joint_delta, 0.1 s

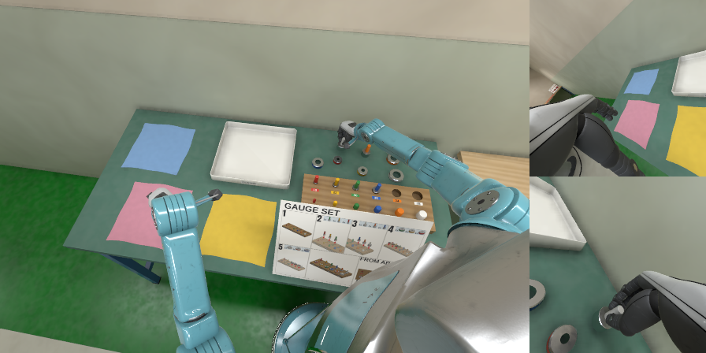R joints 20 46 -16 47 37 -30 22, 456 -619 898, 5 -4 -100, 84 -54 6, 5, tips 16 36 123, 22 57 125, 4 55 126. L joints 50 1 -29 91 7 -101 29, 559 83 1191, 0 0 -100, -100 0 0, 96, tips 15 12 123, 21 -106 124, 4 -106 125. Torso joints 498. Base. Camera 201 138 1834, 35 -38 -86, -75 -66 -2

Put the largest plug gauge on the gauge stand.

R464537522592490445543495t501512496i499492497m501496497 B500500500
